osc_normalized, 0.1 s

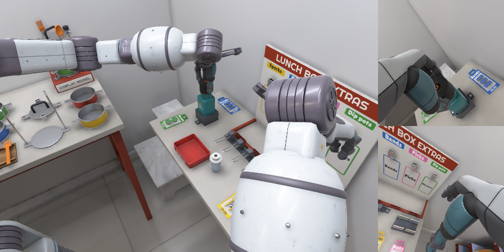R 713 -131 1100, 0 0 -100, 100 0 0, 119, tips 21 -14 152, 30 130 154, 6 130 155. L 701 418 970, 0 0 -100, -12 -99 0, 49, tips 22 -23 153, 30 -93 155, 6 -91 154. Base. Camera 348 -366 1576, 23 68 -70, 92 -38 -7

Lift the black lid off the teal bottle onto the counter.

[0.000, 0.000, 0.000, 0.000, 0.000, 0.000, -1.00, 0.000, 0.000, 0.000, 0.000, 0.000, 0.000, 0.000, 0.000, 0.000, -0.003, -0.003, 0.075, 0.000, 0.000, -0.041, 0.43, 0.000, 0.000, 0.000, 0.000, 0.000, 0.000, 0.000, 0.000, 0.000, 0.000, 0.000, 0.000]
